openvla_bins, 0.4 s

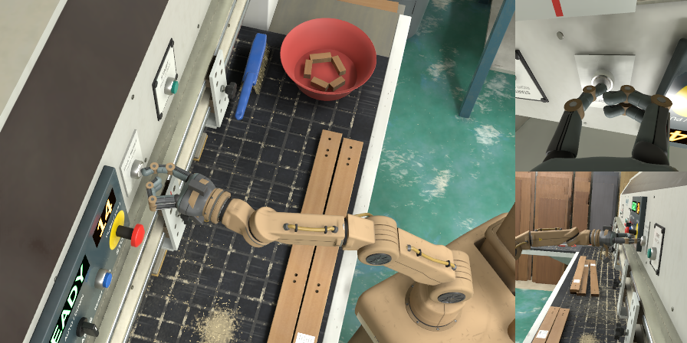R -195 3 1453, -89 -41 17, -44 77 -45, 0, tips 0 1 121, 10 9 91, -10 9 91. Camera 1717, 1 -50 -87

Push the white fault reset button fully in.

167 116 135 129 130 138 0 128 128 129 128 128 128 128 128 128
